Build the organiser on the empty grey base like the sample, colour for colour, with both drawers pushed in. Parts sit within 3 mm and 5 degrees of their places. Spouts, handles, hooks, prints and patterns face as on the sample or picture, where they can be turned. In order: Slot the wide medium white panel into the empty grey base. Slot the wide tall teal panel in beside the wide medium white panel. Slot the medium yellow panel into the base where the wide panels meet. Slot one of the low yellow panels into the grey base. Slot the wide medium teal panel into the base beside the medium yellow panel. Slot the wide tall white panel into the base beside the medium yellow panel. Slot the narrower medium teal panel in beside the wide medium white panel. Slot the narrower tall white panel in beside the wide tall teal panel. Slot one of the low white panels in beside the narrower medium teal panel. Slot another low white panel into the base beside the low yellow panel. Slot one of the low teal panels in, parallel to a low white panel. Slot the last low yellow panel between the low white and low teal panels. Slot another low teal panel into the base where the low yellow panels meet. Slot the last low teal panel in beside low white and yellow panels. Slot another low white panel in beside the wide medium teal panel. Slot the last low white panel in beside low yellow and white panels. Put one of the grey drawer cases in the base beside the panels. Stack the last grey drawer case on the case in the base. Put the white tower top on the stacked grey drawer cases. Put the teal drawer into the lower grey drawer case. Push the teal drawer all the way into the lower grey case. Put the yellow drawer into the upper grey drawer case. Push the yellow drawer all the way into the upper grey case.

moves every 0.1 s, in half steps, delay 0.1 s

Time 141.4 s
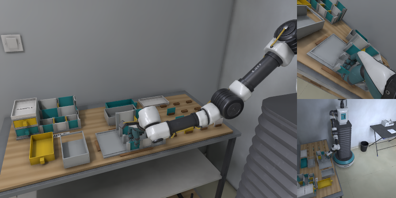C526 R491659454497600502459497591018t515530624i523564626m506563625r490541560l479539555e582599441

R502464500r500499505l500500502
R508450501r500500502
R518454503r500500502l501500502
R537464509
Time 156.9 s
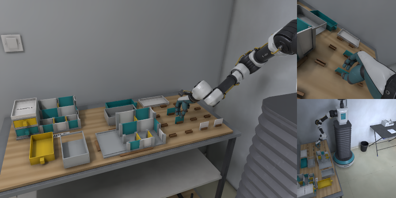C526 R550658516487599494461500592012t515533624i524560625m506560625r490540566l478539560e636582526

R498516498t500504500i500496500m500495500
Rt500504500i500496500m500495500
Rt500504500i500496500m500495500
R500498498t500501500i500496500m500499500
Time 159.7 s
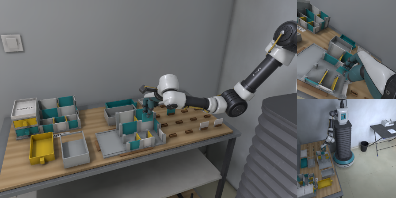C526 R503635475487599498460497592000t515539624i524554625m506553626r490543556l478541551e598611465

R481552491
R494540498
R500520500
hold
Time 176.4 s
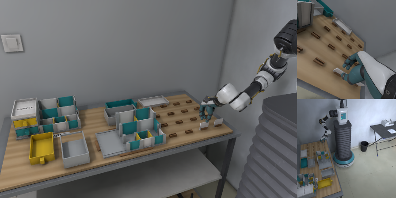C526 R582654502500600500461500592016t515531624i524562626m506562625r490541566l478539559e661588516

R500498498
hold
hold
R498514498
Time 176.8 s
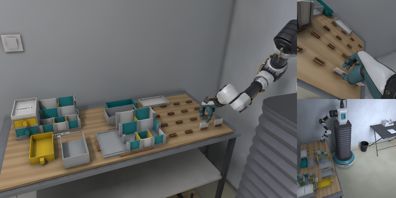C526 R582655503500600501461499592016t515531624i524562626m506562625r490541566l478539559e661588516

R496528498498498500500t500505500i500494500m500495500
R498534498
R498526498t500505500i500494500m500495500
R498516498t500504500i500493500m500495500
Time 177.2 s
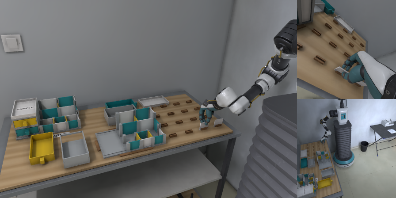C526 R582660503500600499460500592008t515535624i524557626m506558625r490541566l478539559e662590514

Rt500504500i500494500m500495500
Rt500504500i499495499m500495500
Rt500503499m500499499
Rt501509497i498495498m500498498r500500498l501500498
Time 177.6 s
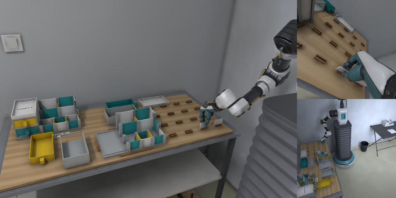C526 R582661503500600500460500592001t515537625i524553626m506554626r490541566l478539559e663592512

Rt502515494i498493497m499495496r500500497
Ri498492497l501500497
Rt502514495i498491497m499493497r500500497
Rr500500497l501500498
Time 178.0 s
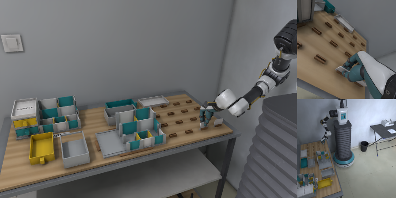C526 R582661503500600500460500592000t515539624i524553626m506554625r490541563l479539557e663592512

Rl501500498
Rm500494497r500500497l500500498
R498498496
Rr500501497l500500498
hold
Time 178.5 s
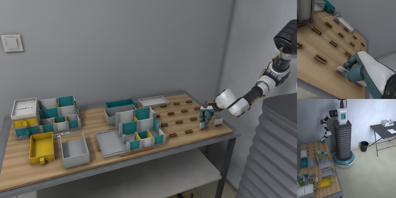C526 R582661503500600500460500592000t515539624i524553626m506553625r490540559l479539554e663592512

R498500496
Rt501514495r499501498l500501499
hold
R498486498
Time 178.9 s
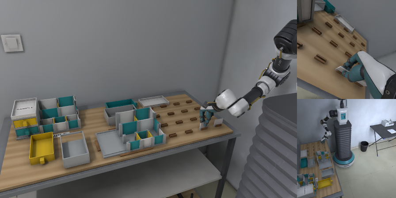C526 R582661503500600500460500592000t515539624i524553626m506553625r490542557l479540552e663592511

R498466498m500495498r500501499l500501499
R496448496
R492440493
R479446484
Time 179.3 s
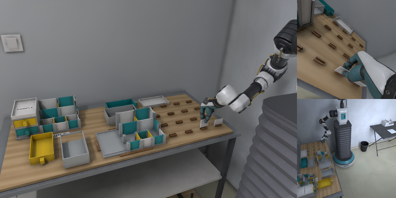C526 R581655503500600499460500592000t515539624i524552626m507554625r490542556l478541551e661588516

R458454471
R431462455
R410468443502500500500
R396474436
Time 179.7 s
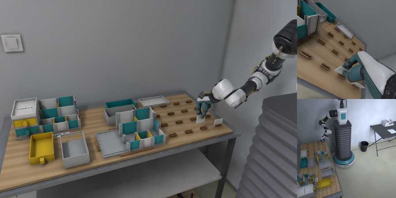C526 R572647497500600499460500592000t515539624i524552626m507554625r490543556l478541551e654591516

R393480434502500500500
R390484438502500500500
R390486442
R388486446t502514495m499493497r500501500l500501500
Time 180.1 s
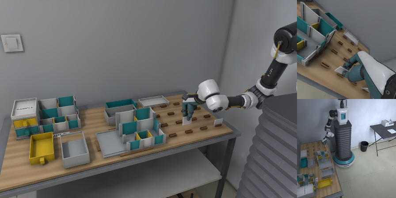C526 R552643485500600501460499592000t515539624i524552626m507554625r490543556l478541551e639613489

R388488448502500502500
R387490450
R387490454502500502500
R385490457
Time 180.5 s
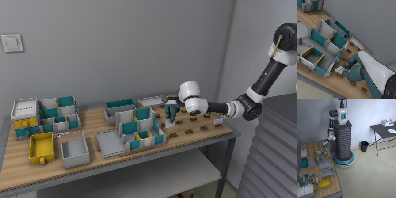C526 R530642476500600501460499592000t515539624i524552626m507554626r490543556l478542551e618617470

R382492463502500502500
R380494467
R384498473502500502500
R387502480
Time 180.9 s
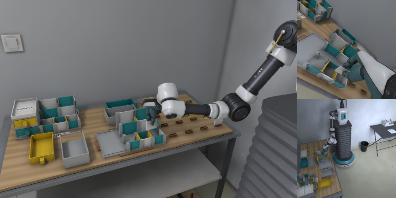C526 R506641469500600502460498592000t515539624i524552626m507554626r490543556l478542551e597611457

R395508486
R414514492
R444518498
R474518500502500502500
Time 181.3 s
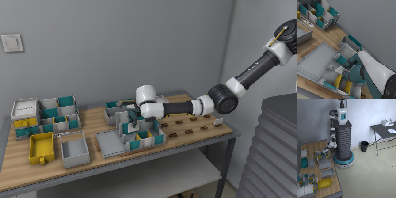C526 R487643466500600503460497592000t515539624i524552626m507554626r490543556l478542551e580599449

R494508502
hold
hold
hold
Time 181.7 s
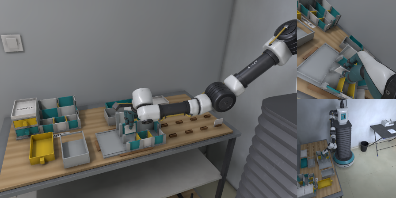C526 R485645466499600504460496592000t515539624i524552626m507554626r490543556l478542551e576595448

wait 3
R504496500
hold
R504496500
hold
Rt503514495i498493497m499493496
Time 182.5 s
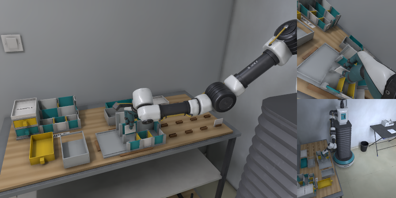C526 R485645467499600504460496592000t515539624i524552626m507554626r490543556l478542551e577596448

hold
R502498502504506502500
R504502502506510502500
R504506502508512503500
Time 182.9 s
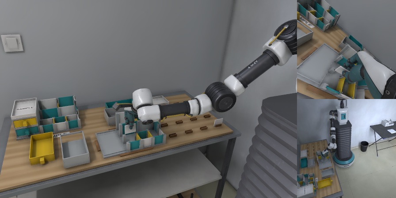C526 R485646467498600505462495592000t515539624i524552626m506553625r490543556l478542551e576596448

R504510502508510503500
R502512500
R502510498
R502506498
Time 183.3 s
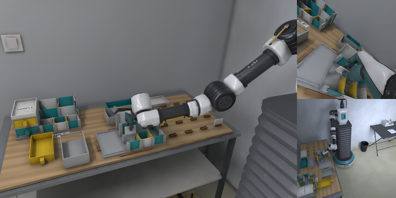C526 R485648468497600509467491594000t515539624i524552626m506553625r490543556l478542551e575594446

hold
hold
hold
R504510500
R504526500
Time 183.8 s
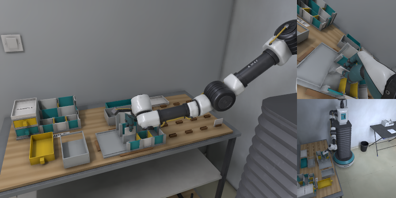C526 R485649468497600509467491594000t515539624i524552626m506553625r490543556l478542551e575594446

R504538500
R502538498
R502532498
R502520498
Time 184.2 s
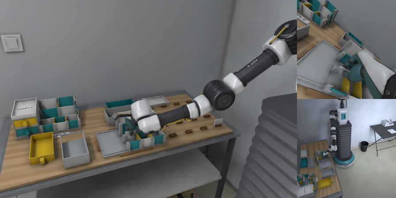C526 R485656468498600509467491594000t515539624i524552626m506553625r490543556l478542551e573592445

hold
hold
R504496498
hold
